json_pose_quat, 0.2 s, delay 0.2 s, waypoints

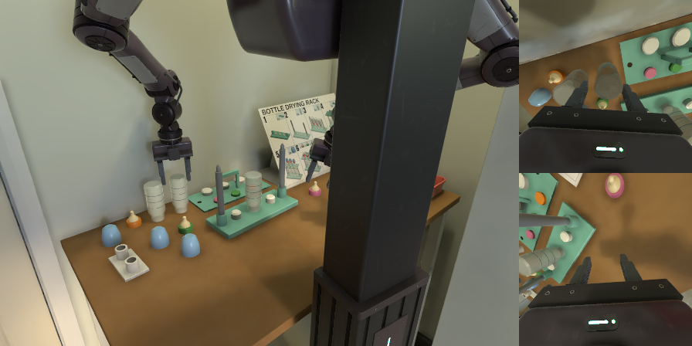R 278 -202 119, 25 16 -96, -55 -79 -27, 53. L 521 155 116, 0 0 -100, -17 -98 0, 64. Base. Camera -420 393 556, 79 -45 -41, -50 -87 -1
{"right": {"position": [0.278, -0.202, 0.119], "rotation": [0.115, -0.941, 0.303, -0.096], "gripper": 0.053}, "left": {"position": [0.521, 0.155, 0.116], "rotation": [0.002, 0.996, -0.087, 0.002], "gripper": 0.064}, "base": [0.000, 0.000, 0.000]}

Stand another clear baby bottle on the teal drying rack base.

{"right": {"position": [0.284, -0.208, 0.117], "rotation": [0.114, -0.941, 0.303, -0.096]}, "left": {"position": [0.525, 0.151, 0.114], "rotation": [0.000, 0.997, -0.080, -0.001]}, "base": [0.001, -0.001, 0.002]}
